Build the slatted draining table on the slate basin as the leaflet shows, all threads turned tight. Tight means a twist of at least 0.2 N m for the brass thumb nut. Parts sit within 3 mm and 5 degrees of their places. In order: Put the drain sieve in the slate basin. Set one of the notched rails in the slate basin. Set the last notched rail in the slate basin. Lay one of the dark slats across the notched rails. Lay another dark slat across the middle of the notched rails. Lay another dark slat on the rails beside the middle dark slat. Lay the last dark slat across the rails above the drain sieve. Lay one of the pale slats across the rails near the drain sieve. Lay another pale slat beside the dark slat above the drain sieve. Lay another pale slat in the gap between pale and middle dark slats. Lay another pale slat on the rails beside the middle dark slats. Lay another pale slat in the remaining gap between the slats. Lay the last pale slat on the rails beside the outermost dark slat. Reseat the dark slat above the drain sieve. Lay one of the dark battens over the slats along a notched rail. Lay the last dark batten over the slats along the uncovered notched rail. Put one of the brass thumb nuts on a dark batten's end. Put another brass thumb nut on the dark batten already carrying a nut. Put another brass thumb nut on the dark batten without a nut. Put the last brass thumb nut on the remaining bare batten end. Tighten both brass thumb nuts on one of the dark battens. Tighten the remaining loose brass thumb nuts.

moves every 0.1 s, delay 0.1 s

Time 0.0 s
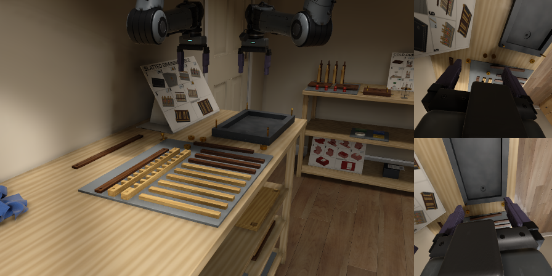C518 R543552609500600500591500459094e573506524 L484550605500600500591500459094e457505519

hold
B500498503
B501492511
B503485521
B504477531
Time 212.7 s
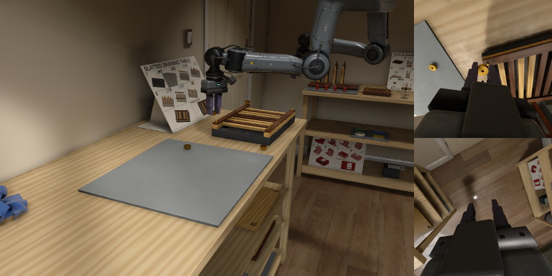C518 R619580764488594533565482574040e693538687 L506590598498600500581501558025e595540585

L503508501
hold
hold
hold
L500500501
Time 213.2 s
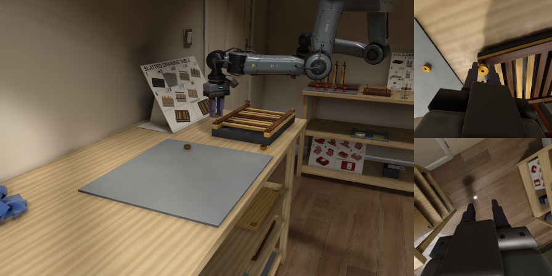C518 R619580764488594533565482574040e693538687 L507593599500600500581500558025e597540585

L500501501
L500503501
L500504500
L500504500
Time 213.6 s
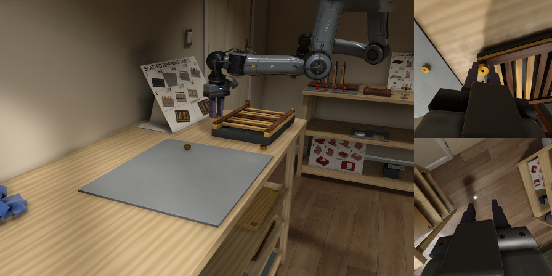C518 R619580764488594533565482574040e693538687 L507594599500600500581500558025e597540585

L500504500
L500504500
L500504500
L500503500
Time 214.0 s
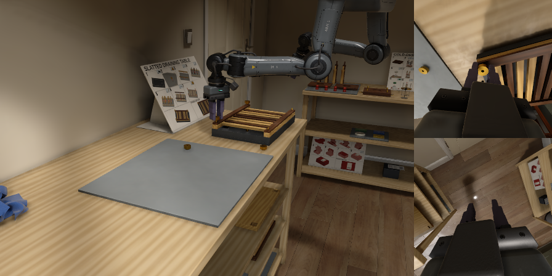C518 R619580764488594533565482574040e693538687 L507596599500600500581500558025e597540585

L500503500
hold
L500502500
hold
L500500500
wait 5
L500500500500500500515
hold
hold
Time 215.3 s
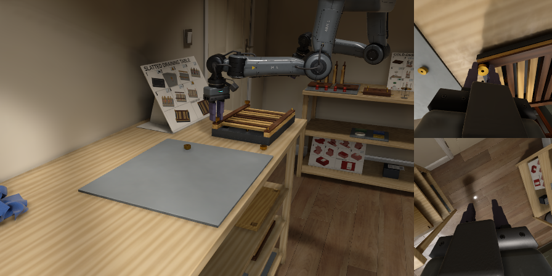C518 R619580764488594533565482574040e693538687 L507596599500600500581500558025e597540585

hold
hold
L499497500
L499493499
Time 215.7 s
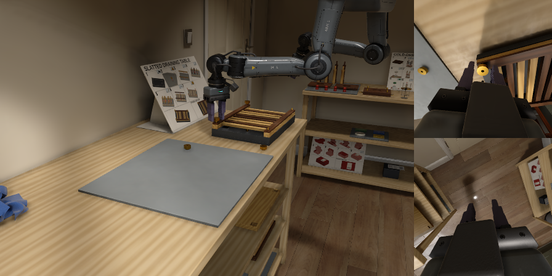C518 R619580764488594533565482574040e693538687 L507596599500600500581500558040e597540585

L496490493500499500500
L491490485500498500500
L483492475500496500500
L477495465500494499500
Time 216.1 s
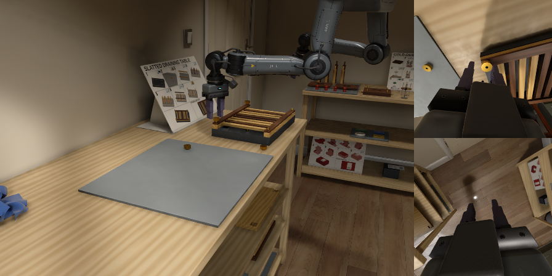C518 R619580764488594533565482574040e693538687 L505593596500600500580500560040e595540585

L474498460500493500500
L473499458500492500500
L474500458499492500500
L473500458499493500500
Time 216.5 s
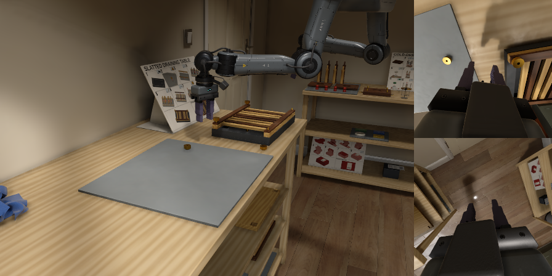C518 R619580764488594533565482574040e693538686 L495591579500600501573499568040e585538583

L474502459500493500500
L476505463500493501500
L483512473499495501500
L490520483499497500500
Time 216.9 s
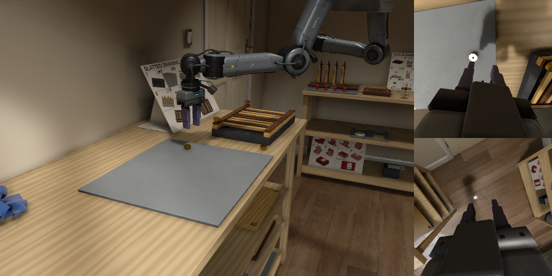C518 R619580764488594533565482574040e693538686 L484593561500600500566499575040e572534577

L496520493
L499514498
L500508500500500501500
hold
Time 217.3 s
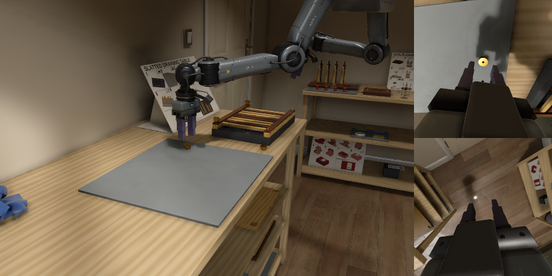C518 R619580764488594533565482574040e693538687 L481600556501600500563500577040e568532574

hold
L500505500
L501510500
L501515500
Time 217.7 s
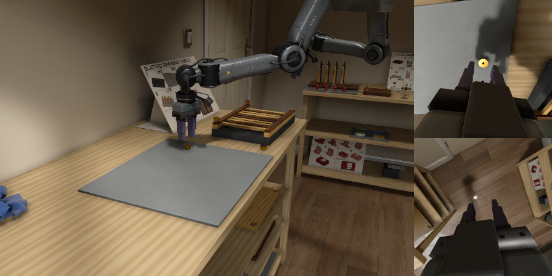C518 R619580764488594533565482574040e693538687 L481602556500600500563500577040e569532574

L500518500
L500515500
L501509500
L500504500
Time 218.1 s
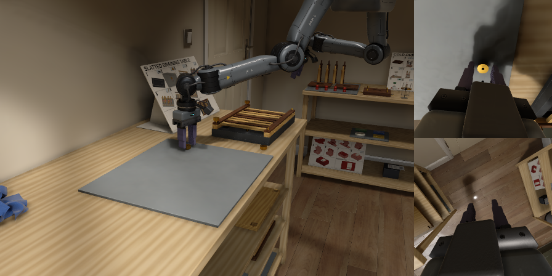C518 R619580764488594533565482574040e693538687 L481609556500600500563500577040e567532574

hold
L500500500
hold
hold
hold
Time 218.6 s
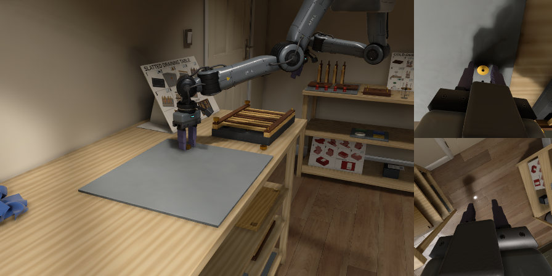C518 R619580764488594533565482574040e693538687 L481610556500600500563500577040e567532573

L500500500500500500460
hold
hold
hold
hold
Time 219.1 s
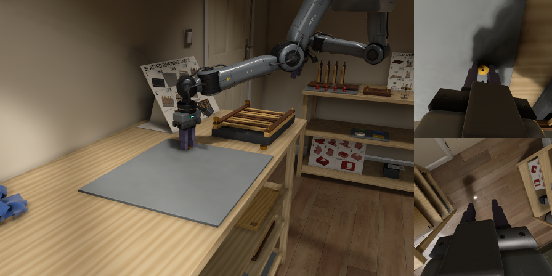C518 R619580764488594533565482574040e693538687 L481610556500600500563500577024e567532573

hold
L500498500
L500494500
L500486500
L500476500
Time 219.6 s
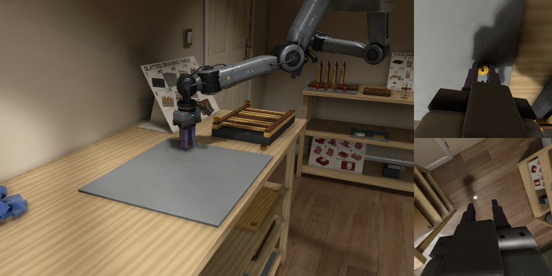C518 R619580764488594533565482574040e693538687 L482608556500600500563500577024e568532574

L502467502
L505461505
L513466511500500500500
L524476519500500501500
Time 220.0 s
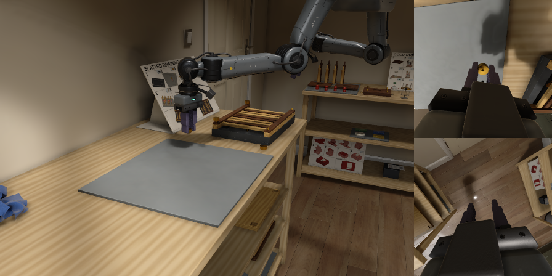C518 R619580764488594533565482574040e693538687 L483593558499600500564501577024e571534575

L534489527500500502500
L539497531500500502500
L540500532
L540500532
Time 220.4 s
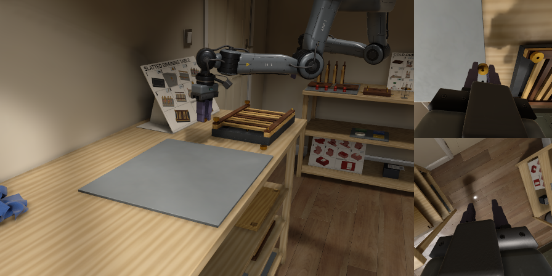C518 R619580764488594533565482574040e693538687 L498588570496600499563503577024e587539581

L540500533501500500500
L541501533
L541501532
L540500532
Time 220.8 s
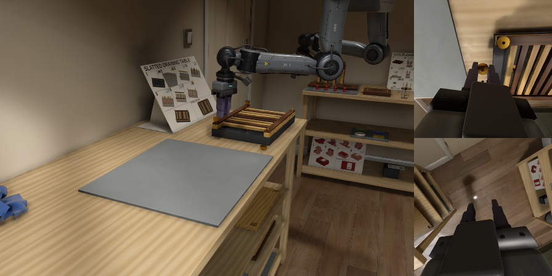C518 R619580764488594533565482574040e693538687 L516588585496600500563503577024e606540584

L539500532501501499500
L540501532
L541501532501500498500
L541500531500500498500
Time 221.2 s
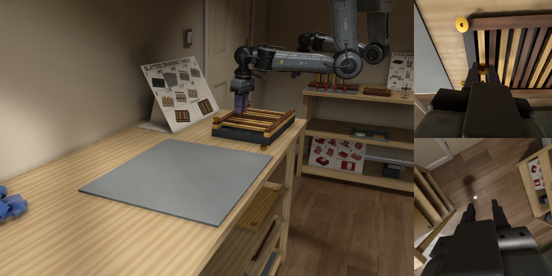C518 R619580764488594533565482574040e693538687 L533588599496600500564502577024e622538580

L540500532500500498500
L540500532500500498500
L540500532500500498500
L539500532
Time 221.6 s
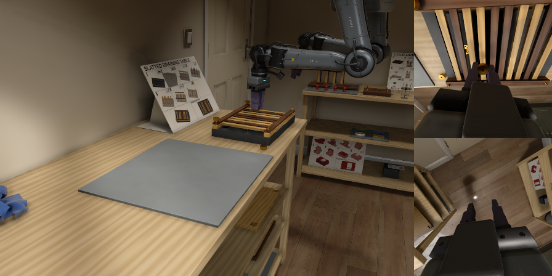C518 R619580764488594533565482574040e693538687 L551588614499600500564501577024e630535570

L539500532
L539500532
L540501532500501499500
L539501532
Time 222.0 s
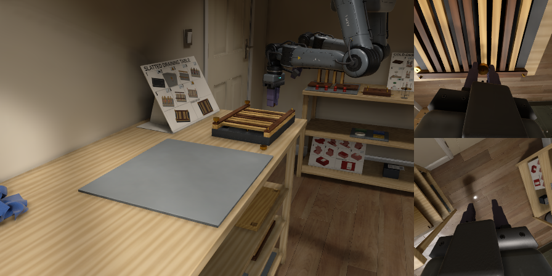C518 R619580764488594533565482574040e693538687 L569588628500600499564501577024e625534558

L539500532
L538500532
L534503528
L527507522
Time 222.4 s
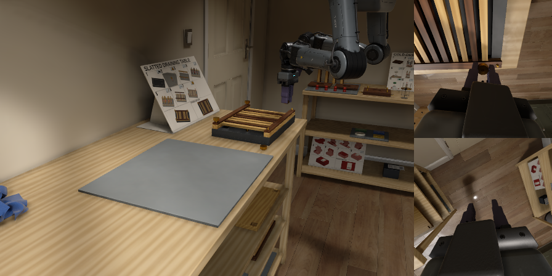C518 R619580764488594533565482574040e693538687 L586588643500600499564500577024e614535556

L517509515
L507510507
L501508502
L500504500
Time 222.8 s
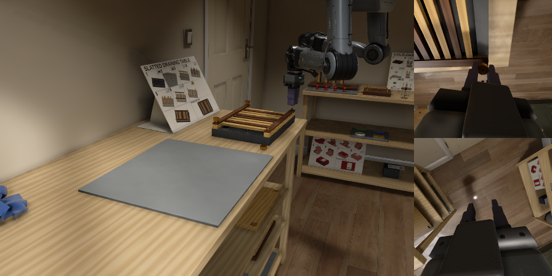C518 R619580764488594533565482574040e693538687 L593592648500600499564500577024e609537559

hold
hold
L499500500
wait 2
L500500501
L500501501
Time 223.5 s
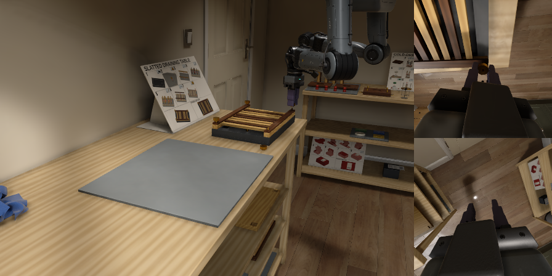C518 R619580764488594533565482574040e693538687 L592593648500600500564500577024e609537559

L500503500
L500503500
L500504500
L500504500
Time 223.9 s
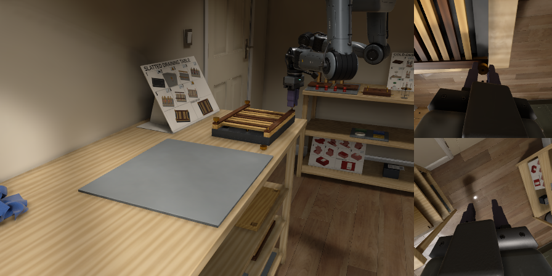C518 R619580764488594533565482574040e693538687 L592594648500600499564500577024e609537559

L500504500
L500503500
L500503500
L500503500
